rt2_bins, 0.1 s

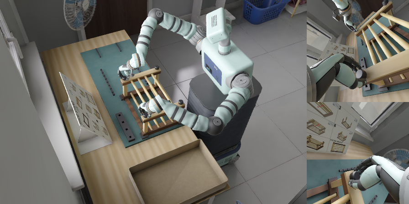R 598 -214 204, 0 0 -100, 60 -80 0, 26, tips 14 20 104, 18 57 105, 3 60 105. L 598 96 205, 0 1 -100, -37 93 1, 27, tips 11 -19 104, 18 -60 105, 3 -57 105. Base. Camera 1005 1002 1489, -29 -58 -76, -90 43 1

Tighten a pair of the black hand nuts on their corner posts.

0 128 128 127 129 128 173 146 128 128 128 128 128 128 128 128 128 128 128 127 128 130 172 147 128 128 128 128 129 128 128 127 128 128 128 128
